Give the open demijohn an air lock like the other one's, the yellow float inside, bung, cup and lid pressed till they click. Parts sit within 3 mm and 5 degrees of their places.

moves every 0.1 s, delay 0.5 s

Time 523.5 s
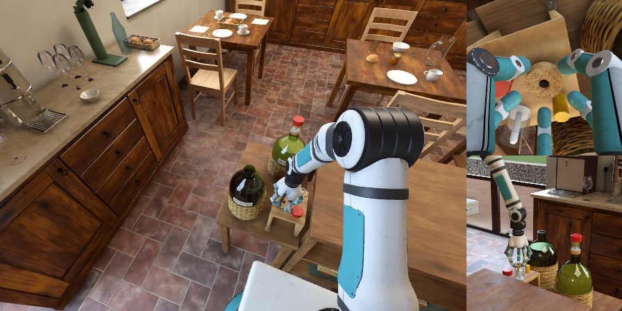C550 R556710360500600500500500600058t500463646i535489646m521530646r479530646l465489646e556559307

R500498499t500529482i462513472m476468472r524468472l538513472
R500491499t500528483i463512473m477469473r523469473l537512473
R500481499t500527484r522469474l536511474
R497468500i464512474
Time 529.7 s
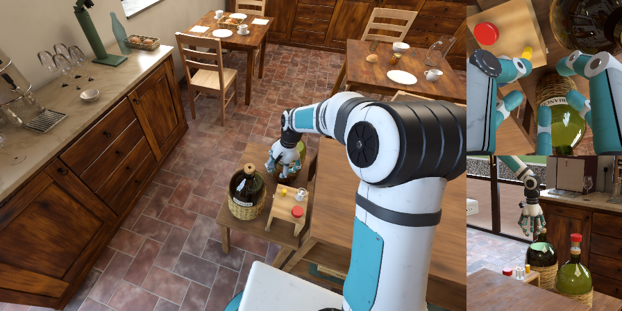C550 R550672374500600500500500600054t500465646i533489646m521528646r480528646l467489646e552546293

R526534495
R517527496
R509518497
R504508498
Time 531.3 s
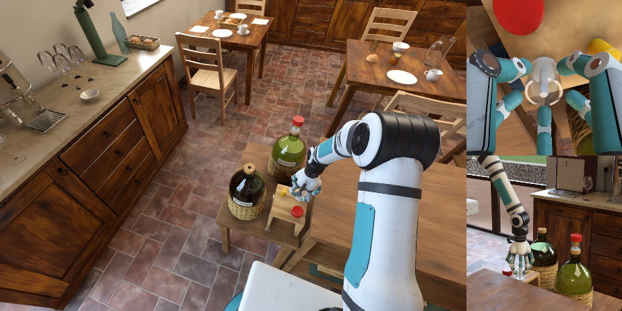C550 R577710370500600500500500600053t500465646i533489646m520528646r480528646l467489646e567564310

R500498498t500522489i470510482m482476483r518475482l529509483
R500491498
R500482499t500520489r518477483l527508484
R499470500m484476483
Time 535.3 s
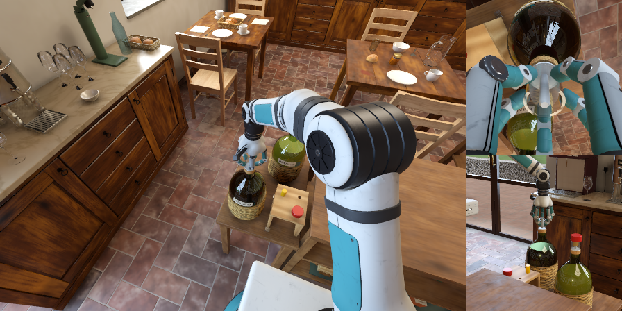C550 R516666379500600500500500600035t500474645i525492645m515520645r485520645l476492645e540550295

hold
hold
R500512497
R500509498t500515493i478507488m487482488r514482488l521506489
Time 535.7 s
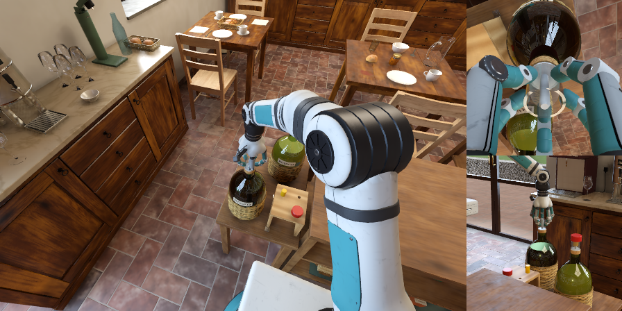C550 R516667380500600501500499600035t500475645i524492645m515520645r485520645l476493644e539550297

R500506498t500505498i492503497m495493497r505493497l508502497
R500503499t500499500i500500501m500500501r501500500l501500500
R500502499i501500500m501500500r500501500l500500499
Rl500500499
R501501498t500500499i500500499m501501499r500500499
R501498498500500500500t500498500i502499500m501502500r499502500l498500501
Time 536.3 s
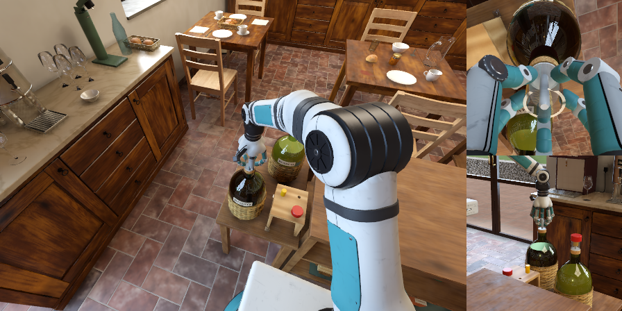C550 R516666380500600500500500600035t500474645i524492645m514521645r485520645l475493644e539550296

R500490498t500497500i503499500m502503500r498502500l498499501
R500481499t500497500l498499500
R502470498t500499500m501501500r499501500
R505464498t500501500
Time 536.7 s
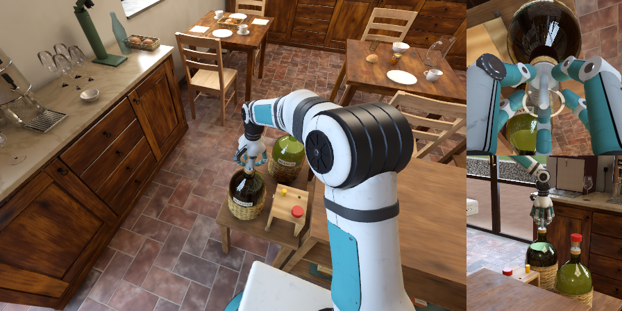C550 R516666380500600500500500600039t500472645i526491645m516522645r484522645l473492645e539550296

R514468497t500499501i502500501m501502501r499503501l498499501
R525479495t500498502m501501501r500501501l498499502
R537495493t500501501i498501501m499498501r502498501l501500502
R544510493t500503501i497501501
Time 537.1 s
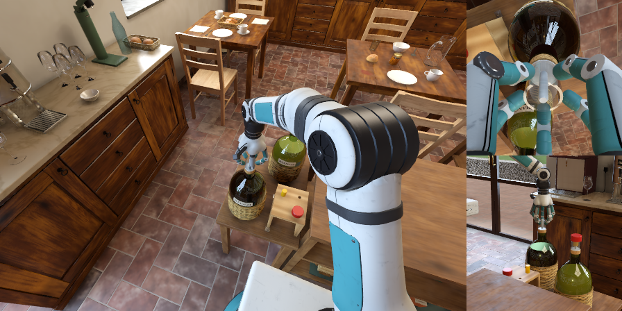C550 R516663379500600500500500600044t500470645i528490645m517524645r482523645l471491645e540549294

R544522493t500504500r503497500l504501500
R540531493t500504500i496501500m498497500r502498500l505501500
R535537493t500505498i492502497m495493497r505493497l509502497
R531541494t500501500i499500500m500500501r500499500l501500500
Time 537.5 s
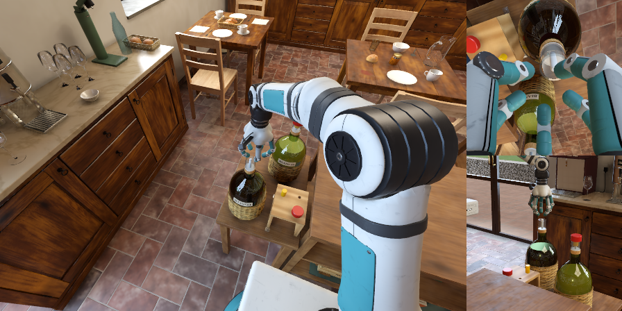C550 R525650378500600500500500600047t500468646i530490646m518526646r481525646l470491646e546543288

R527544495t500502500i496501499m498497499r502497499l504501499
R524546495t500509496i487504494m493490494r508489494l513504494
R520548496t500500501i499500500m499499500r501500500l500501500
R516549496i504499502m502503502r498504502l496499502
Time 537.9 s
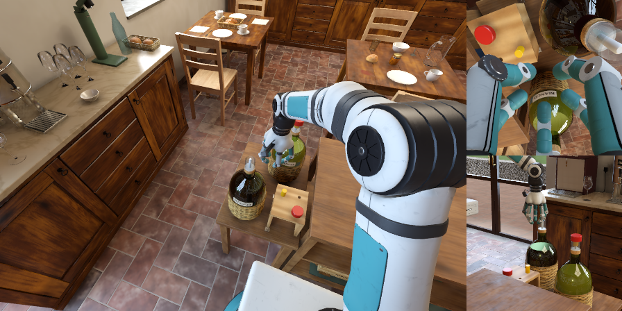C550 R541659376500600500500500600040t500472646i527491647m517523646r484522646l473491646e550544289

R511546497
R508541498
R504531498t500499500
R502520498
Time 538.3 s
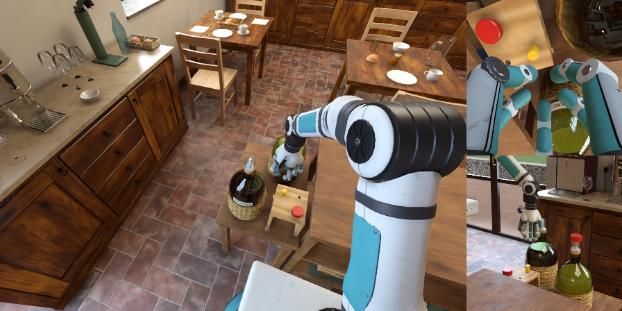C550 R553679374500600499500501600030t500476645i521493645m513518645r487517645l479493645e554550297

R501509499
hold
hold
R500499498
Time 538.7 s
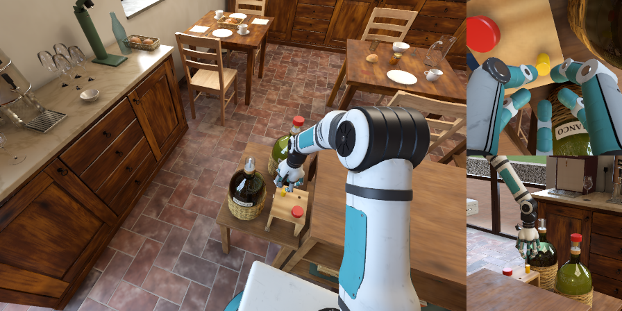C550 R558700374500600499500501600035t500474647i524492647m515520646r486521646l476492646e557560307

R500500498
R500505499
R501511499t500502500i498501500m499499500r501498500l502500500
R501513499t500505500i495502500m497496500r503495500l505502500
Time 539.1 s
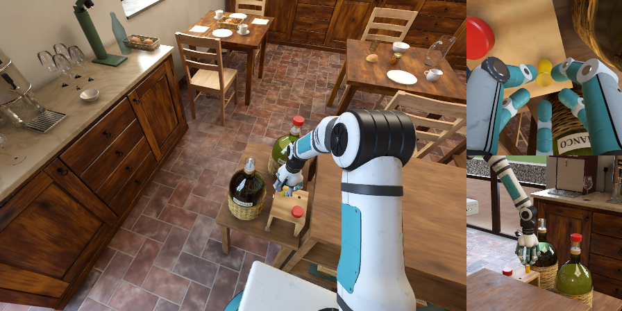C550 R559705374500600500500500600036t500474647i525492647m515521647r485521647l475492647e557563310

R500510499t500509500i492503500m495493500r505493500l508503500
R500505499t500505500i495502500m497496500r503495500l505502500
Rt500505500i494502500m497495500r503495500l506502500
R501499499t500501499i498501499m499498499r501498499l502500499
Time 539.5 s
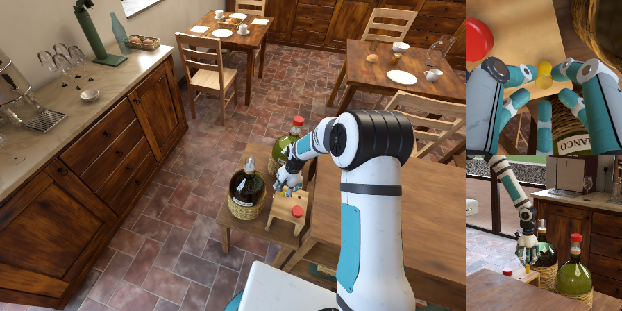C550 R559707374500600500500500600036t500474647i525492647m515521647r485521647l475492647e557563310

Rt500504498i494502497m496495497r504495497l506502497
R500498499t500507496i490503494m494491494r506491494l510503494
R500490499t500508496i488503494m493490494r507490494l512504494
R500480499i489503494
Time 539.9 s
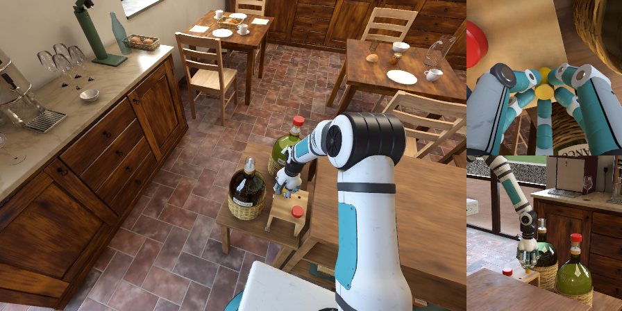C550 R559711373500600500500500600023t500481647i519494647m511516647r489515647l482494647e557567312

R499467499
R497457499m493492495r506492494
R493450500
R490448500
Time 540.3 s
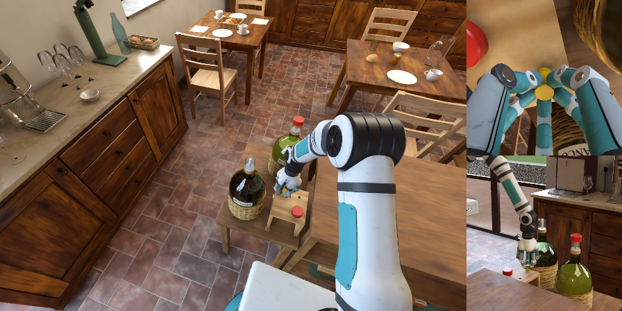C550 R559711373500600500500500600018t500483646i516495646m510514646r490513646l484495646e557566312

R486448501
R483449502
R480451502
R477453502
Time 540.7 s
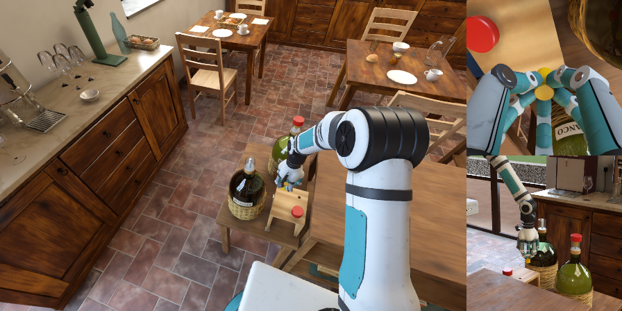C550 R558695374500600500500500600017t500483646i516495646m510513646r490513646l484495646e556558306

R472455503
R468457504
R464462505
R460468505r507493496l511504494
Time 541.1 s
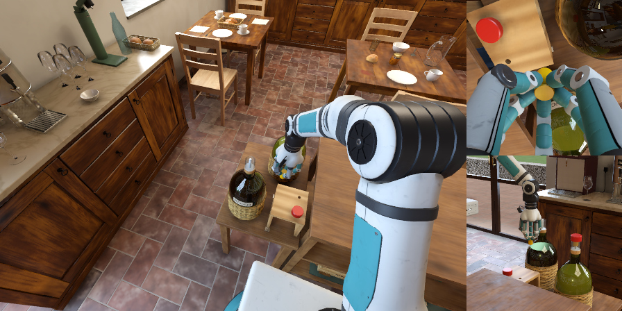C550 R551673375500600500500500600017t500483646i516495646m510513646r490513645l484495646e553548295

R458479505
R460489505
R471500503
R483506501
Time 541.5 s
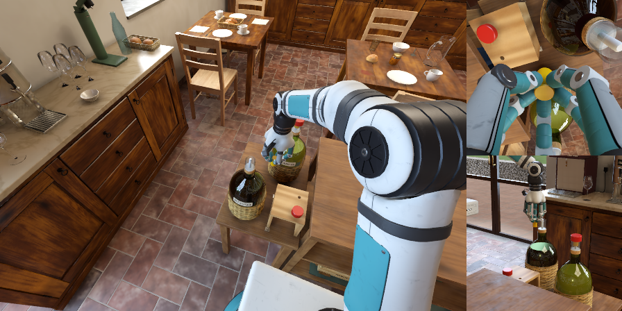C550 R537653377500600500500500600017t500483646i516495646m510513646r490513645l484495646e549543288

R493505499
hold
Ri489502494r506492494
R501499499
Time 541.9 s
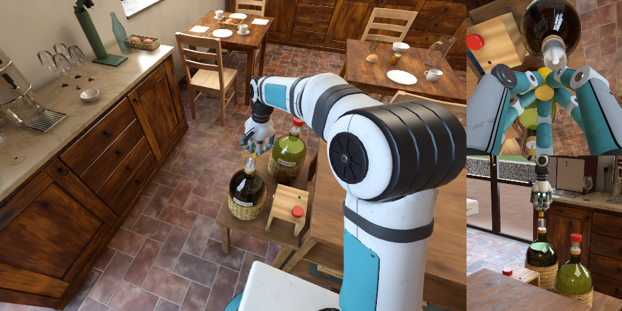C550 R519646379501600500500500600018t500483646i516495646m510514646r490513646l484495646e543544288

R501500499
R501504499
R501508498
R501510498
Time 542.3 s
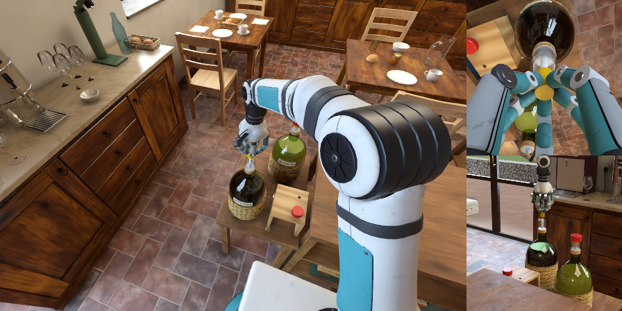C550 R516648379500600500500500600018t500483646i516495646m510514646r490513646l484495646e542545289

R501511498
R501512499
R501512499t500505497i492502496m495494496r505494496l508503495
R500511499t500502499i497501499m498498499r502498499l503501499
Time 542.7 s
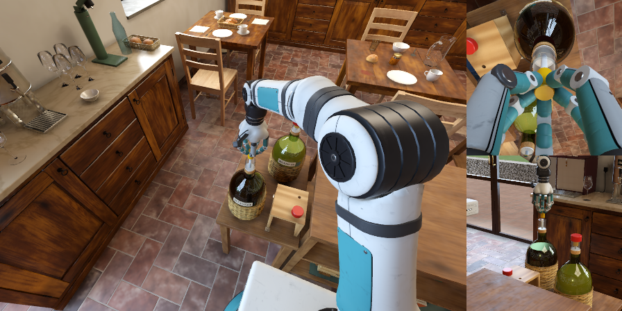C550 R517649379500600500500500600017t500483646i516495646m510513646r490513646l484495646e541545289

R500509498t500499500i501500500m500501500r500501500l499500500
R501505498
Rt500499500m500501500r500501500l499500500
Rt500499500i501499500m501501500r499500500
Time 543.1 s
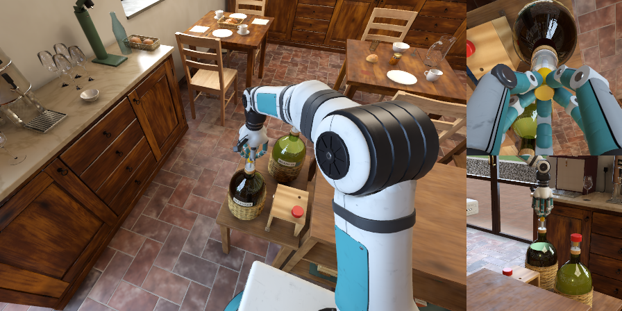C550 R517655379500600500500500600017t500483646i516495646m510513646r490513646l484495646e541546291

Rt500497500i503499500m502502500r498502500l497499500
Rt500496499i504498499m503503499r497503499l496498499
Rt500497500m502502500l496499500
Rt500498500i502499500m501502500r498503500l497499500
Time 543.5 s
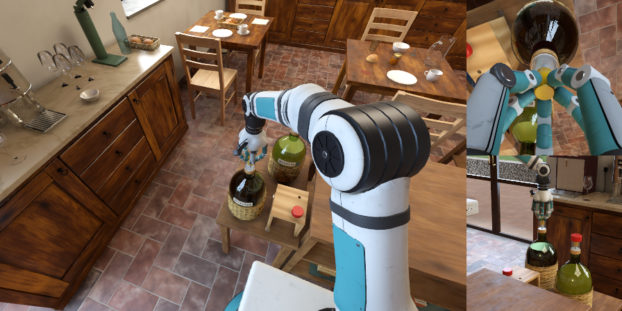C550 R517659379500600500500500600021t500482646i518495646m511515646r489515646l483494646e541547292

Rt500499501i502500501m501502501
Rt500499501i501500501
hold
Rt500499500
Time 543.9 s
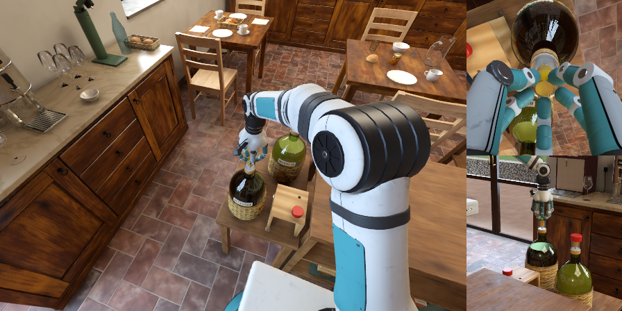C550 R517658379500600500500500600027t500478645i521493645m513517646r487517646l479493646e541547292

hold
R500498498t500498500i502499500m501502500r499502500l498499500
R500491498t500495500i505498500m503505500r497505500l495498500
R502483498t500492500i508497500m505507500r495507500l491497500
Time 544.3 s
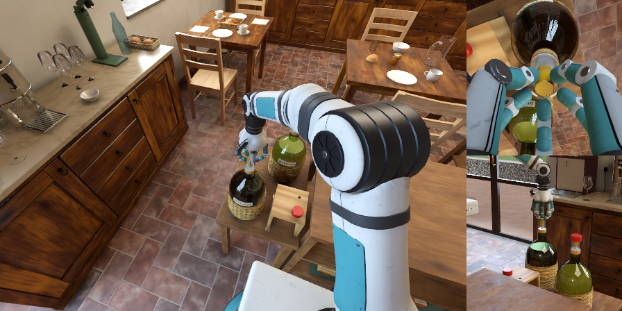C550 R517658379500600500500500600031t500476647i523493646m514519647r486518646l478493646e541547292

R510477494t500489500i510497500m506509500r493509500l489497500
R519476489t500489500i511496500m507510500r493510500l488496500
R529484483t500492500m505507500
R537495479
R540508478
R540518478
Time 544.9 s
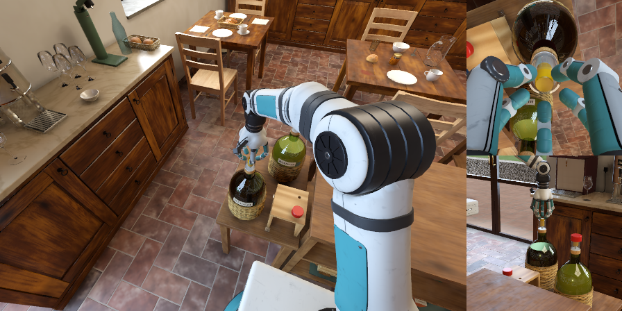C550 R517655379500600500500500600039t500472646i526491646m516522647r484522646l474491646e541546291

R537525479
R534529481
R532533482
R530536483
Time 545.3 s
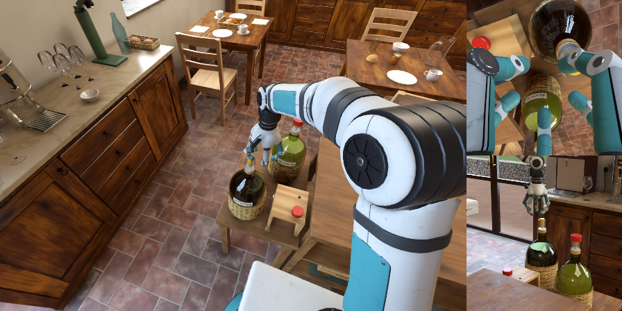C550 R531649372500600500500500600062t500461646i537488646m523531647r477531646l463488646e548540282

R528538484
R526539485
R524540486
R523541487
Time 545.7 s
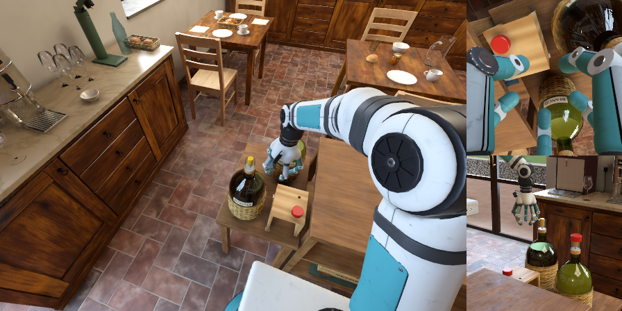C550 R547661364500600500500500600063t500461646i537488646m523532647r477532646l462488646e553539282

R522542488
R519543488
R516541490
R513536492
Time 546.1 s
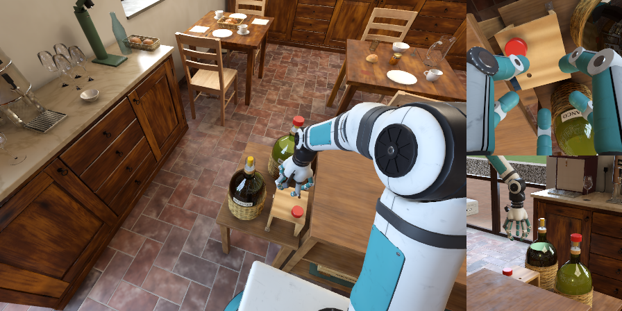C550 R557677358500600500500500600063t500461646i537488646m523532647r477532646l462488646e556542286

R508527495
R504517497
R502508498
hold
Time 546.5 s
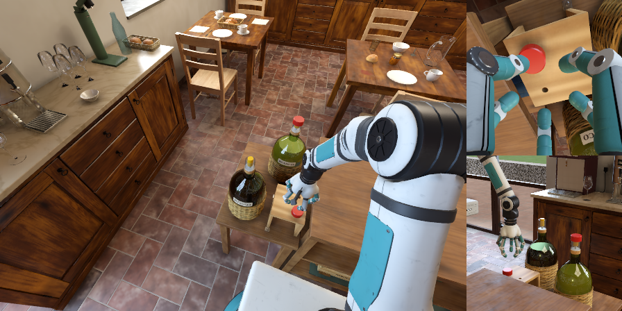C550 R567696353500600499500501600063t500461646i537488646m523532647r477532646l462488646e561549296

hold
hold
R500506499
R501513499t500501500i499501500m499499500
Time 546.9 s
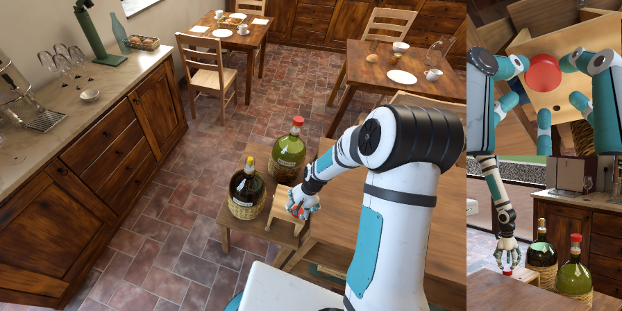C550 R571709351500600500500500600063t500461646i537488646m523532647r477532646l462488646e564556303

R501515499t500505500i496502500m497496500r502497500l504501500
R501512499t500508500i492503500m495493500r504494500l507502500
R500507499t500510500i490503500m494492500r506492500l510503500
Rt500505500i496501500m497496500r505493501l505502501
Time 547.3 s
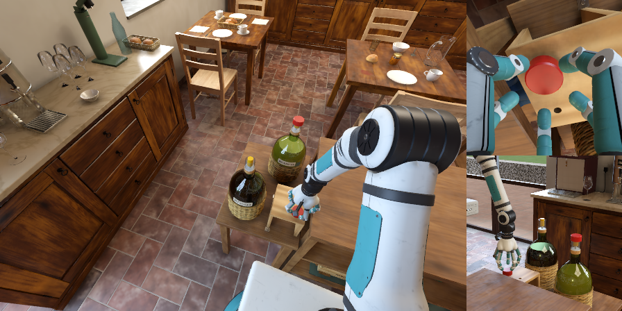C550 R571710351500600500500500600063t500461646i537488646m523532647r477532646l462488646e564557304

Rt500504500i496501500m497496500r502497501l504501501
Rt500501500i498500500m499498499r500500499l501501500
R501498499t500511496i485505494m491487494r508489494l514505494
R501490499t500520490i473509486m483477485r516478486l526509486
